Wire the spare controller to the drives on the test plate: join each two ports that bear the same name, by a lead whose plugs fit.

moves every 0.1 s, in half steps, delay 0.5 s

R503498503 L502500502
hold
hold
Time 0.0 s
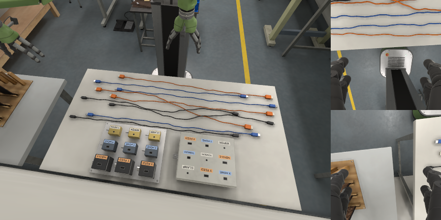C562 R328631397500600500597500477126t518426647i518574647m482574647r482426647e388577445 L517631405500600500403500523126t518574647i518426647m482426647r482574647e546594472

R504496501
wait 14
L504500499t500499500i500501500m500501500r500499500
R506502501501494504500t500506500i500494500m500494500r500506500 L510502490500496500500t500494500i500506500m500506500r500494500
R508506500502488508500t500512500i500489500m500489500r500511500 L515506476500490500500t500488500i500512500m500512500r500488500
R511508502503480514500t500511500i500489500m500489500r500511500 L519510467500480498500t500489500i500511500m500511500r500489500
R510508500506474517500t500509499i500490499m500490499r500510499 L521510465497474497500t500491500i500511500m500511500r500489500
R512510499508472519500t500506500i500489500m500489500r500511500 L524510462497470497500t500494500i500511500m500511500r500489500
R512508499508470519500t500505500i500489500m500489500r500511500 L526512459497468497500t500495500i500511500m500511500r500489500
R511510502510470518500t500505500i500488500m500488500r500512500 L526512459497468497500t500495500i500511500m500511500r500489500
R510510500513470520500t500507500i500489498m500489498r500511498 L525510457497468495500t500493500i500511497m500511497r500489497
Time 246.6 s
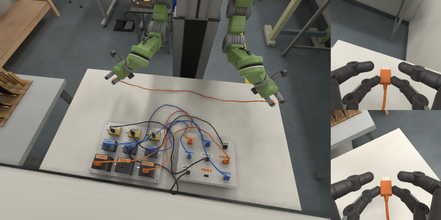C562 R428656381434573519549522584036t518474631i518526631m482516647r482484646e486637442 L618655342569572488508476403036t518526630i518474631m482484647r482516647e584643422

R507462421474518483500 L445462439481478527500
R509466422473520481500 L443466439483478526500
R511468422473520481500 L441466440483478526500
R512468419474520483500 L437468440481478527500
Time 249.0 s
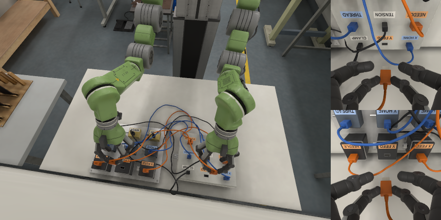C562 R450643278493588453599500486036t518474631i518526631m482516647r482484646e471616376 L536645270494588453599498484036t518526630i518474631m482484647r482516647e562620366

R501510504 L503512505
hold
L500502502
R502498502
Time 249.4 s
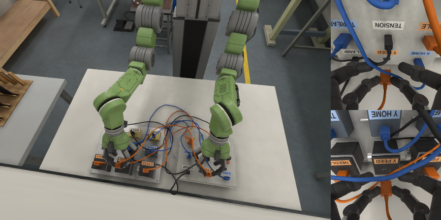C562 R450657278494587451599498485036t518474631i518526631m482516647r482484646e471624381 L535659270493587451599500485036t518526630i518474631m482484647r482516647e564627370

hold
hold
hold
R503496505 L503496503
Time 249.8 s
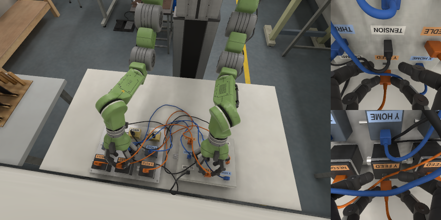C562 R450660278494587450599499485036t518474631i518526631m482516647r482484646e471626382 L535662270493587451599500485036t518526630i518474631m482484647r482516647e564627372

R503496505 L505496505
hold
hold
hold
R502500502 L502502502500500502500
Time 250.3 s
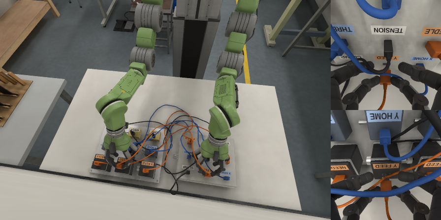C562 R450660278494587450599499485036t518474631i518526631m482516647r482484646e472626382 L535662270492587451599500485036t518526630i518474631m482484647r482516647e564627372

R502502502500502500500 L502506502
R503504503 L503506503
R503504503 L503504503498500502500
R502504502 L502504502
R502504502 L502506502
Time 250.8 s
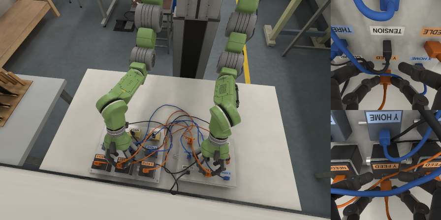C562 R450660278494587450599499485036t518474631i518526631m482516647r482484646e472626382 L535662270492587451599500485036t518526630i518474631m482484647r482516647e564627372

R500506502 L500506502
R501506504 L500508502
R500506502 L500508502
R500510502 L502510502
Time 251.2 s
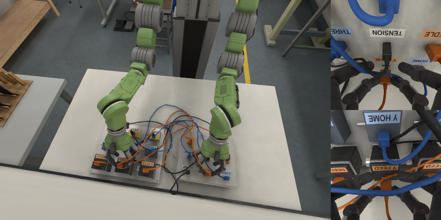C562 R450661278493587451599499484036t518474631i518526631m482516647r482484646e472626382 L536664270491587451599502485036t518526630i518474631m482484647r482516647e565628372

R500514502 L502516502
R500518502500500500500 L502520500
R502518500
R502512500
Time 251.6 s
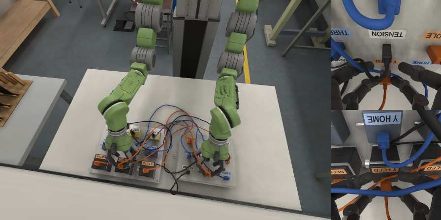C562 R450662278493587450599499484036t518474631i518526631m482516647r482484646e472627382 L535665270491586450599502485036t518526630i518474631m482484647r482516646e565628373

R500506502 L500506502
R500498502 L500500502
R500498502 L500498502
hold
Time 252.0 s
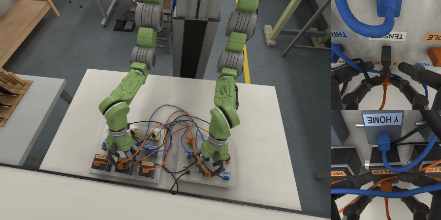C562 R450663278493586449599499484036t518474631i518526631m482516646r482484646e472627382 L536666270491586450599502485036t518526630i518474631m482483647r482515646e565628373

R501498504
hold
Lm500501499r500498498
Lm500493500r500510500
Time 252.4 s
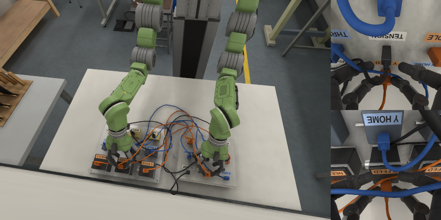C562 R450663277493586450599499484036t518474631i518526631m482516647r482484646e472627382 L535665270491586450599502485036t518526630i518474631m482483647r482515646e565628373

Lm500491500r500514500
Lm500491500r500516500
L502498502m500498500r500503501
Lm500503500r500496501
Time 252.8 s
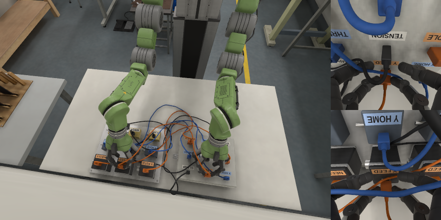C562 R450663278493586450599499484036t518474631i518526631m482516647r482484646e472627382 L535665270491586450599502485036t518526630i518474631m482483647r482516646e565628373

Lr500493501
Lm500503500r500495500
hold
hold
